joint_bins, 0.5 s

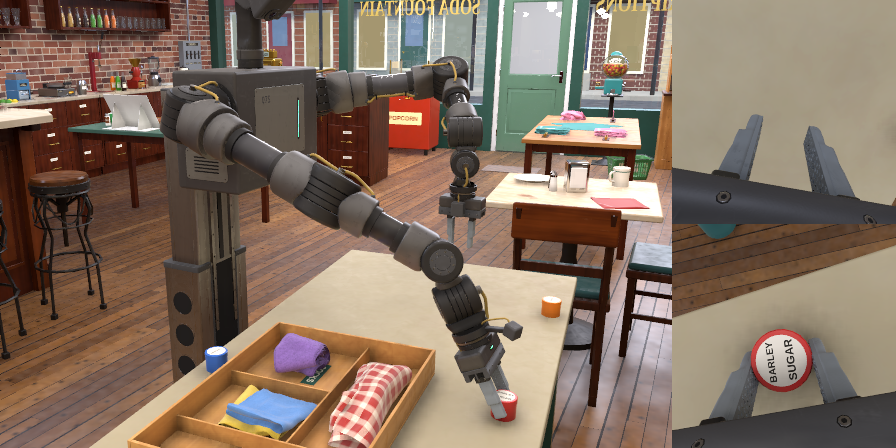R joints 72 11 -113 31 -37 0 -62, 760 -260 23, 45 1 -89, 1 -100 0, 46. L joints 101 33 -126 104 -59 2 69, 505 270 152, 0 0 -100, 100 0 0, 40. Torso joints 824. Base. Camera 1000 -1351 657, -45 85 -26, 88 47 0

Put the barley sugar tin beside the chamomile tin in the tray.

155 164 140 204 106 98 144 94 128 128 128 128 128 128 128 92 128 128 128 128
